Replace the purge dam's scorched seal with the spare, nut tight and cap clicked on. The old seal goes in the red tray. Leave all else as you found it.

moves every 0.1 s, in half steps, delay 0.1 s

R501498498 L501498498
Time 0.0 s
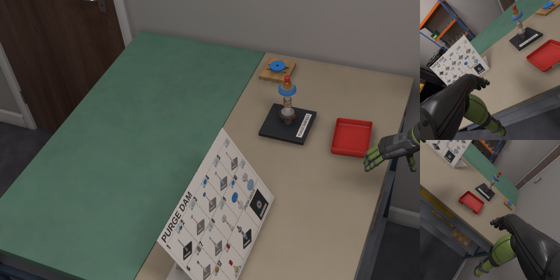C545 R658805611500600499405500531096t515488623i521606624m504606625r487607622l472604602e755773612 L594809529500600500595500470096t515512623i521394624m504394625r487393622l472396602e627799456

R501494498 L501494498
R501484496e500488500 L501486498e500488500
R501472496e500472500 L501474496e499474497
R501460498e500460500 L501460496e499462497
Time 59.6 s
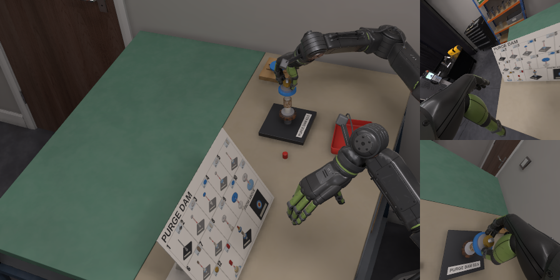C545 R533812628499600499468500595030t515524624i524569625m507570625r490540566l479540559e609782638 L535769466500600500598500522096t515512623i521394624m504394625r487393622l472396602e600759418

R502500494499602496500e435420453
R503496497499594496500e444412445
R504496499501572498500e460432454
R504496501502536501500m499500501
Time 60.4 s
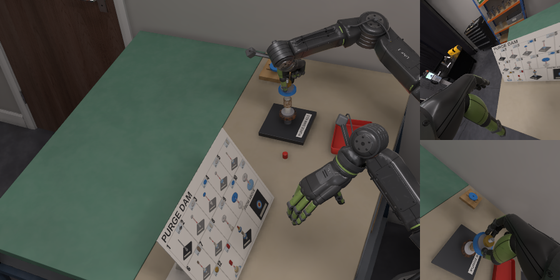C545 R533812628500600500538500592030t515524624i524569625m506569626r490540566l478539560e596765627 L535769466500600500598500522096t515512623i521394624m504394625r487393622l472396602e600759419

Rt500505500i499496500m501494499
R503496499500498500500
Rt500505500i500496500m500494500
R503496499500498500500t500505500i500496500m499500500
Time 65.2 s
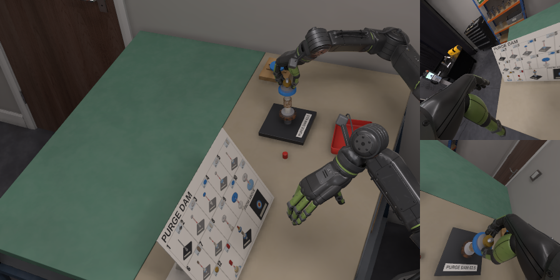C545 R533812628500600499441501580030t515525625i524570625m507569626r490540566l478539560e612786639 L535769466500600500598500522096t515512623i521394624m504394625r487393622l472396602e600759419

R503498499501610498500e426426460
R501502496499602496500e435418453
R503496497499592497500e445414447
R504494499501572498500e460432454
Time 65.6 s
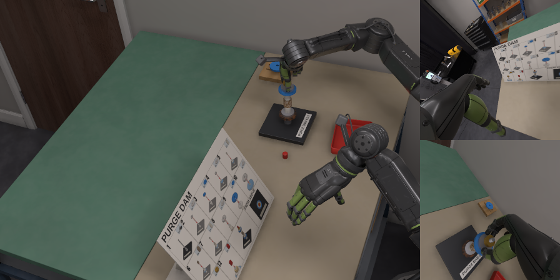C545 R532812628500600499514501599030t515525625i524570625m507569625r490540566l478539560e599769630 L535769466500600500598500522096t515512623i521394624m504394625r487393622l472396602e600760419

R504494499502536501500
R504498499500510500500
hold
hold
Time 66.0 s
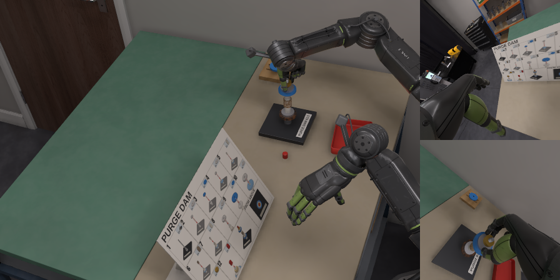C545 R533812628500600500538500592030t515525625i524570625m507569626r490540566l478539560e597765627 L535769466500600500598500522096t515512623i521394624m504394625r487393622l472396602e600759419

R501496498t500506500i500495500m500494500
R501496496500498500500
Rt500506500i500495500m500494500
R503496499500490500500t500500499i500495500m500499500
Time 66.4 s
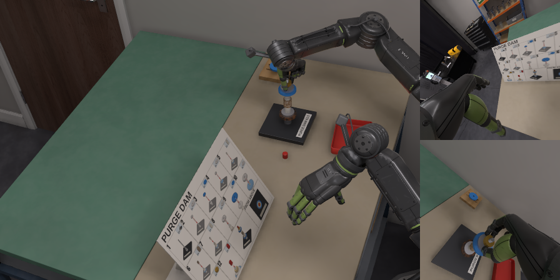C545 R533812628500600499537500593021t515529625i524566626m507565626r490540566l478539560e597765627 L535769466500600500598500522096t515512623i521394624m504394625r487393622l472396602e600759419

R503496499500452500500t500508498i499496499m499495498r500500499l500500499
R503496499499412502500t501516495i498493498m499492496r500500497l501500497e552556548
R504496499499394502500t502523493i498491497m499489495e564588556
R504494499501390503500t501521493m500489495r500500497l501501497
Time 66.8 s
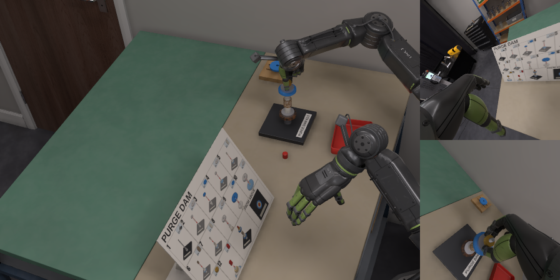C545 R533812628501600499483501599018t516530624i523564625m506563625r490540564l479539557e606776635 L535769466500600500598500522096t515512623i521394624m504394625r487393622l472396602e600760419

R504494501501390503500t501521493i499490497r500500497
R502492501499388502500l500500498
R502492501499390502500m500490496r500500497l500500498
R503494499501390504500
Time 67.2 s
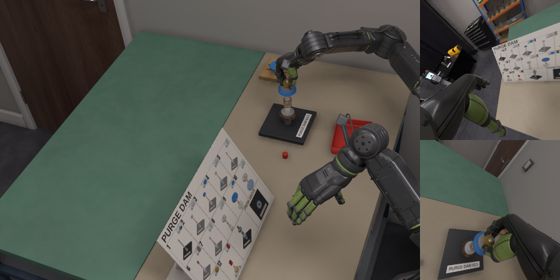C545 R533812628502600499422502563018t516531624i524563625m506563625r490540561l479540555e619794641 L535769466500600500598500522096t515512623i521394624m504394625r487393622l472396602e600760419

R503492499501388504500t500521493r500501497l500501498
R503492499499388502500
R501492498499388502500t499521493r500501498l500501498
R501492498497388501500
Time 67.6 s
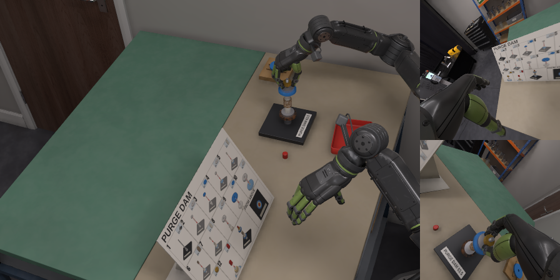C545 R533812628501600501403502475017t516531624i524564625m506563625r490541558l478541552e622798642 L535769466500600500598500522096t515512623i521394624m504394625r487393622l472396602e600760419

R503492499497388501500
R501492496497390501500t499520493r499501499l500501499
R501492496497388501500
R501492496497388501500
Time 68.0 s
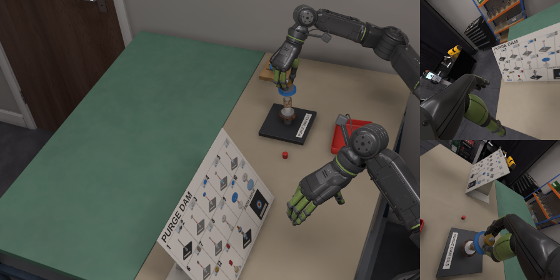C545 R533812629501600501453501412017t515532624i524564625m506564626r490542556l478542551e611785639 L535769466500600500598500522096t515512623i521394624m504394625r487393622l472396602e600760419

R501494496499388502500e397430441
R504494495499396502500
R504492495499434502500
hold
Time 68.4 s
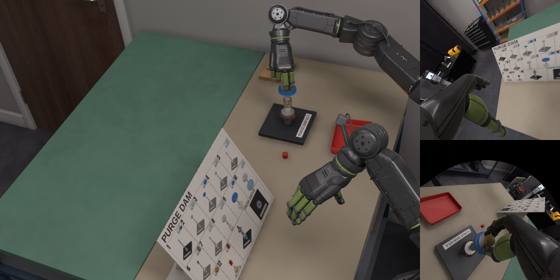C545 R533812629500600500520500402017t515531624i524563625m506563626r490542556l478542551e593775628 L535769466500600500598500522096t515512623i521394624m504394625r487393622l472396602e600760418

R506492495500496500500
hold
hold
hold
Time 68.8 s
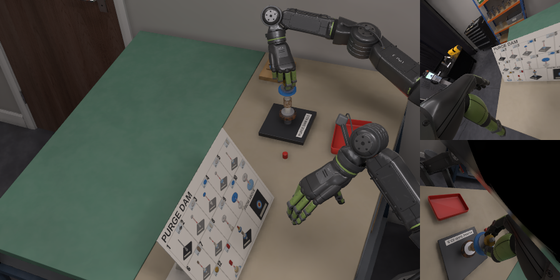C545 R533812629500600500521500402017t514531624i524563625m506563626r490542556l478542551e592775627 L535769466500600500598500522096t515512623i521394624m504394625r487393622l472396602e600760418

Rt501515495i498493497m500492496r500501500
Rt500505499i499498499m500497499
Rt500499500i500501500m500501500r500499500
R503494497500510500500t500498500i501503500m500503500r500499500
R503496499500548500500t500497499i500505500m500505499
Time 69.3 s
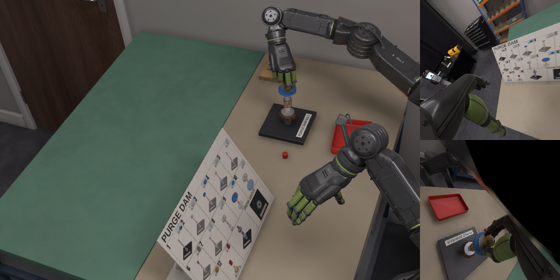C545 R533811628500600500521500402021t514528625i524564625m506565626r490542556l478542551e593775628 L535769466500600500598500522096t515512623i521394624m504394625r487393622l472396602e600760418

R504498499500588500500t500496499i500506500m500505499r500500503l501498503
R506498500500608500500i500503500m500503500r500499504l501497504
R506498500500612500500t501498500r500499507l500499503
R503498499500612500500l500500502
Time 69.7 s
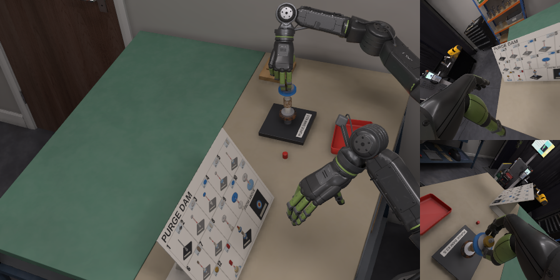C545 R533811629501600501449501414031t514524624i524570625m506570625r490541561l478540555e612786639 L535769466500600500598500522096t515512623i521394624m504394625r487393622l472396602e600759419

R501498498500612500500r500500504l500500502
R501496496500612500500e546558508
R503496497499614502500r500500502l500500502
R503496499499612502500t500501500
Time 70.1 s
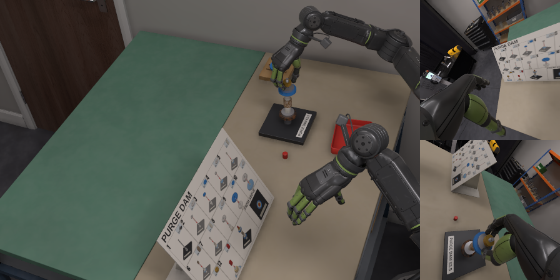C545 R533811628501600501405501470031t515524624i524570625m506570625r490541565l478540557e622798642 L535770466500600500598500522096t515512623i521394624m504394625r487393622l472396602e600760419

R503498499500610500500i499500500l500500502
R501498498501612498500
R501498498501612498500l501500501
R501498498501612498500
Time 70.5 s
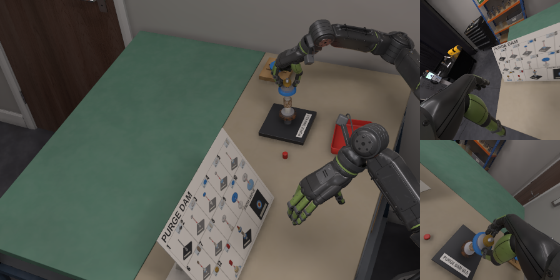C545 R533811628501600500413501550030t515524624i523570625m506570625r490540566l478540559e619793641 L535769466500600500598500522096t515512623i521394624m504394625r487393622l472396602e600760419

R501498498501612498500l501499501e438430478
R503498499499612497500
R503496499501610498500e428426461
R504502495499602496500e435420453
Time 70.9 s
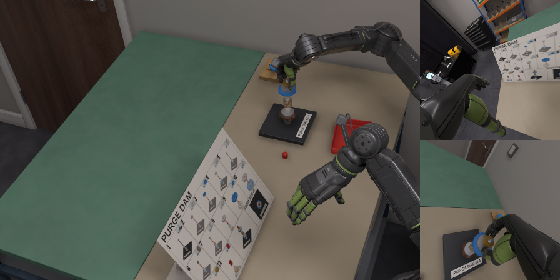C545 R533812628500600499487501599030t515525624i523570625m506570625r490540566l479539560e605778635 L535769466500600500598500522096t515512623i521394624m504394625r487393622l472396602e600759418

R503496497501592498500e445414447
R504494499503572499500e460432454
R504494499500536500500
R503496499500510500500
